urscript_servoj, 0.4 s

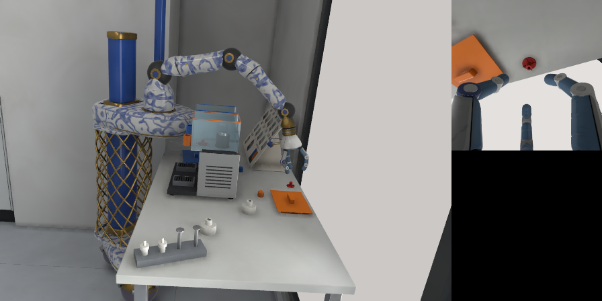R joints -16 68 -10 64 9 33 -61, 710 110 809, 28 -1 -96, 37 92 10, 68, tips 0 -42 147, 36 21 146, -36 21 146. Torso joints 581. Base. Camera 1056 -1322 1349, -41 86 -32, 89 45 9
servoj([-0.2835, 1.1818, -0.1762, 1.1201, 0.1635, 0.5793, -1.0600])
rq_move(133)
set_thumb([0.000, -0.042, 0.147])
set_index([0.036, 0.021, 0.146])
set_middle([-0.036, 0.021, 0.146])
set_torso([0.581])
set_base([0.000, 0.000, 0.0000])

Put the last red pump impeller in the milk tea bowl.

servoj([-0.2828, 1.2854, -0.1653, 1.0755, 0.1615, 0.5188, -1.0461])
rq_move(201)
set_thumb([0.000, -0.020, 0.147])
set_index([0.020, 0.011, 0.146])
set_middle([-0.020, 0.011, 0.146])
